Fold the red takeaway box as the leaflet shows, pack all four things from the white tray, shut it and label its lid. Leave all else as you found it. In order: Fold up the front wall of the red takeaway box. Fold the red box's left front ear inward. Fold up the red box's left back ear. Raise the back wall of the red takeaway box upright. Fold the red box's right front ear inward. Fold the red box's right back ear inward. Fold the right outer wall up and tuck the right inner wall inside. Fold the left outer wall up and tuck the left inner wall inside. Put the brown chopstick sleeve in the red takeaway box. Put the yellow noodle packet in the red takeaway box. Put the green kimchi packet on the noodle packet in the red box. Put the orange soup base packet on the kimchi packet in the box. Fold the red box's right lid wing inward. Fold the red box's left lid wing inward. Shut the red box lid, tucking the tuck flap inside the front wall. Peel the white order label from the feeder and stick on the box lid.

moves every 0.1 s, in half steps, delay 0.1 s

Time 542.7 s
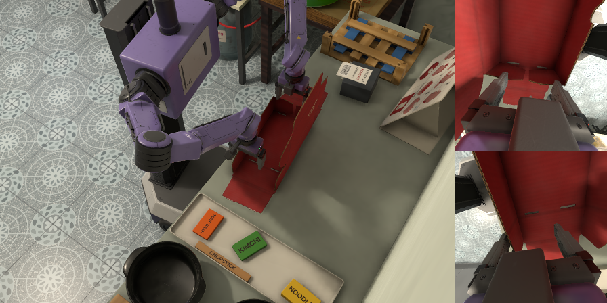C556 R492837467500600502588501452087e433747419 L534829524500600500413500550094e531737599

R555502479
R578504500498500500490 L502532501
R584504526
R579504547e584496536
R559502568e575496538
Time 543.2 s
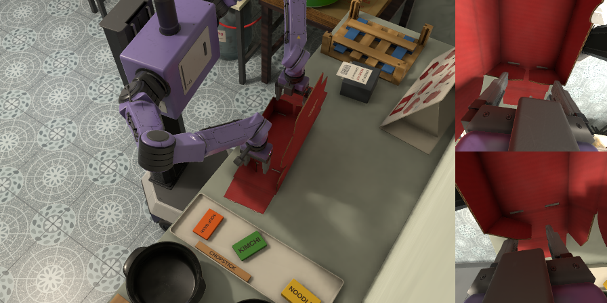C556 R502837463499600501588501452060e439747421 L534829524500600500413500549093e531737599

R539502579
R513502581
R495502575
R489502550
R495504524
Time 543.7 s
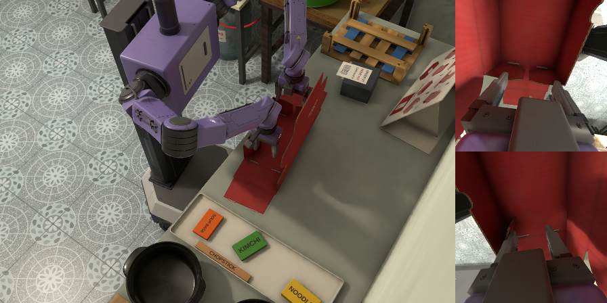C556 R508837480500600501588501452060e452745430 L534829524499600500413500549093e531737599

hold
hold
hold
R513502493501506496460
R520502487500514490460
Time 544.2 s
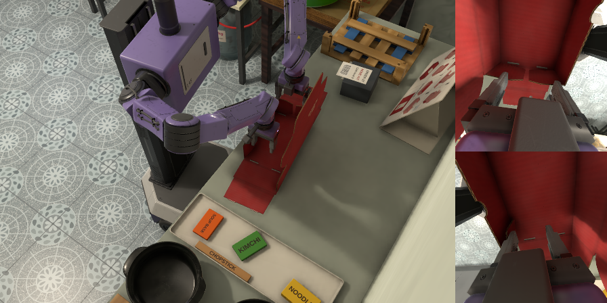C556 R507837483500600501588501452060e453744431 L534829524499600500413500549093e531737599

R528502479498524482460e486496491
R533502474498532476476
R534500471500536473500
R532500470502538473500
R527498467504538474500
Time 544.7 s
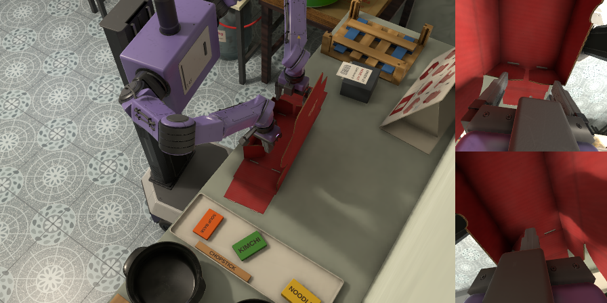C556 R512836478515599499575488435000e450743430 L534829524499600500413500549093e531737599

R521496466507538478500e467500481
R512496464514538482500
R504494464519538485500
R496494464524538488500
R490492465527536492500
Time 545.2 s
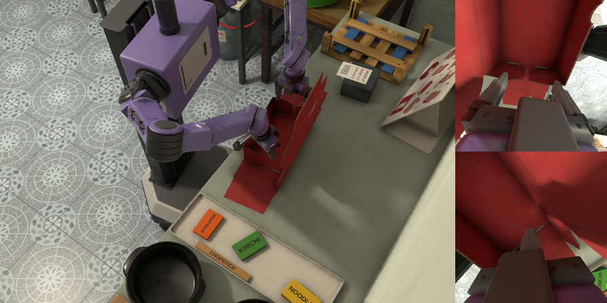C556 R515835471530595501551485415000e442743425 L534829524499600500413500549093e531737599

R488492466529536493500
R486492464529534493500
R486492466532534495500
R486492464532534495500
R486490466532534495500
